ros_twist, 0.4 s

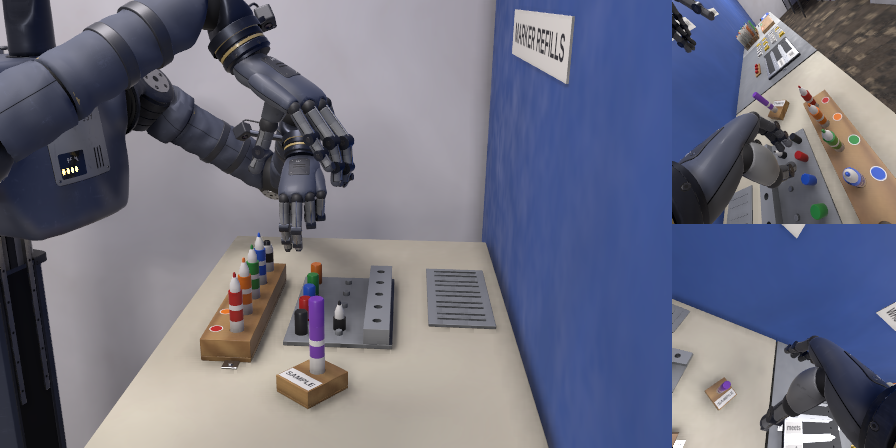R 580 -131 324, 0 0 -100, 100 0 0, 96, tips 15 -12 123, 21 106 124, 4 106 125, -13 107 122, -28 104 102. L 442 120 136, 3 -2 -100, -39 92 -3, 22, tips 15 -28 124, 24 -65 125, 6 -65 126, -10 -40 66, -22 -39 59. Base. Camera 945 -867 517, -38 87 -31, 92 39 -1

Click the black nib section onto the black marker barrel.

right_twist: {linear: {x: 0.000, y: 0.000, z: 0.000}, angular: {x: 0.00, y: 0.00, z: 0.00}}
right_gripper: {position: 0.096}
right_thumb: {thumb_x: 0.000, thumb_y: 0.000, thumb_z: 0.000}
right_index: {index_x: 0.000, index_y: 0.000, index_z: 0.000}
right_middle: {middle_x: 0.000, middle_y: 0.000, middle_z: 0.000}
right_ring: {ring_x: 0.000, ring_y: 0.000, ring_z: 0.000}
right_little: {little_x: 0.000, little_y: 0.000, little_z: 0.000}
left_twist: {linear: {x: 0.153, y: -0.055, z: -0.071}, angular: {x: 0.02, y: 0.08, z: 0.65}}
left_gripper: {position: 0.022}
left_thumb: {thumb_x: 0.000, thumb_y: 0.000, thumb_z: 0.000}
left_index: {index_x: 0.000, index_y: 0.000, index_z: 0.000}
left_middle: {middle_x: 0.000, middle_y: 0.000, middle_z: 0.000}
left_ring: {ring_x: 0.000, ring_y: 0.000, ring_z: 0.000}
left_little: {little_x: 0.000, little_y: 0.000, little_z: 0.000}
cmd_vel: {linear: {x: 0.000, y: 0.000}, angular: {z: 0.000}}
